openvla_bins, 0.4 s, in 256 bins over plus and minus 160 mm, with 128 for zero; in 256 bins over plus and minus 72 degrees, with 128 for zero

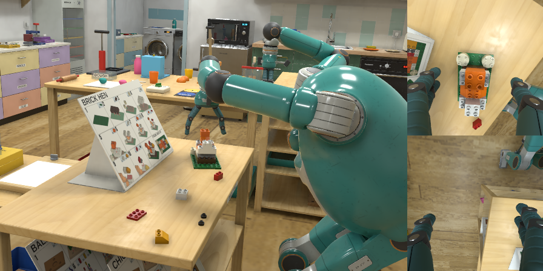R 254 -183 1795, -6 96 27, -13 26 -96, 126, tips 0 -75 146, 12 74 147, -12 74 147. L 6 -21 1612, -6 95 30, 99 2 15, 118, tips 0 69 148, 12 -64 150, -12 -67 149. Base. Camera 1251, 5 -96 -28

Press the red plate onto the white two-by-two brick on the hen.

128 128 128 128 128 128 255 128 128 128 128 128 128 128 128 128 128 124 125 128 128 128 242 128 123 127 128 134 127 128 132 127 128 128 128
